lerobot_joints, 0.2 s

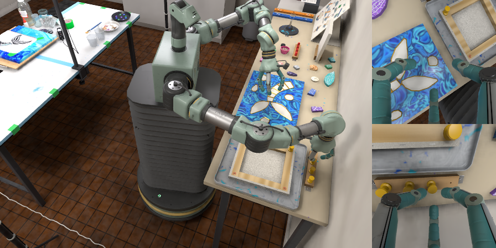R joints 88 31 -84 57 -122 101 128, 663 -256 76, 11 13 -98, 68 71 18, 30, tips 0 -23 146, 20 11 147, -20 12 146. L joints 106 33 -92 119 -108 76 -35, 458 17 190, 22 -41 -89, -24 -90 36, 70, tips 0 43 147, 37 -22 147, -37 -22 147. Torso joints 300. Base. Camera 213 -1077 1074, -10 68 -73, 99 14 0
{"right_j1.pos": 88.0, "right_j2.pos": 31.3, "right_j3.pos": -83.6, "right_j4.pos": 57.3, "right_j5.pos": -121.9, "right_j6.pos": 101.4, "right_j7.pos": 127.7, "right_grip.pos": 21, "right_thumb_x.pos": 0.0, "right_thumb_y.pos": -23.1, "right_thumb_z.pos": 146.4, "right_index_x.pos": 20.1, "right_index_y.pos": 11.2, "right_index_z.pos": 146.9, "right_middle_x.pos": -20.2, "right_middle_y.pos": 11.5, "right_middle_z.pos": 146.1, "left_j1.pos": 106.4, "left_j2.pos": 32.9, "left_j3.pos": -91.9, "left_j4.pos": 118.6, "left_j5.pos": -107.8, "left_j6.pos": 75.7, "left_j7.pos": -34.8, "left_grip.pos": 49, "left_thumb_x.pos": 0.0, "left_thumb_y.pos": 43.5, "left_thumb_z.pos": 146.8, "left_index_x.pos": 37.0, "left_index_y.pos": -21.5, "left_index_z.pos": 146.7, "left_middle_x.pos": -37.0, "left_middle_y.pos": -21.6, "left_middle_z.pos": 146.7, "t1.pos": 300.3, "forward.pos": 0.0, "left.pos": 0.0, "turn_left.pos": 0.0}

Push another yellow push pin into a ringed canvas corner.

{"right_j1.pos": 85.8, "right_j2.pos": 31.2, "right_j3.pos": -83.1, "right_j4.pos": 57.3, "right_j5.pos": -122.1, "right_j6.pos": 99.2, "right_j7.pos": 128.5, "right_grip.pos": 21, "right_thumb_x.pos": 0.0, "right_thumb_y.pos": -22.5, "right_thumb_z.pos": 146.1, "right_index_x.pos": 20.0, "right_index_y.pos": 11.1, "right_index_z.pos": 146.9, "right_middle_x.pos": -20.1, "right_middle_y.pos": 11.4, "right_middle_z.pos": 146.2, "left_j1.pos": 106.4, "left_j2.pos": 32.8, "left_j3.pos": -91.9, "left_j4.pos": 118.5, "left_j5.pos": -107.8, "left_j6.pos": 75.7, "left_j7.pos": -34.8, "left_grip.pos": 50, "left_thumb_x.pos": 0.0, "left_thumb_y.pos": 44.3, "left_thumb_z.pos": 147.0, "left_index_x.pos": 37.2, "left_index_y.pos": -22.0, "left_index_z.pos": 147.0, "left_middle_x.pos": -37.2, "left_middle_y.pos": -22.0, "left_middle_z.pos": 146.9, "t1.pos": 300.2, "forward.pos": 0.0, "left.pos": 0.1, "turn_left.pos": 0.0}
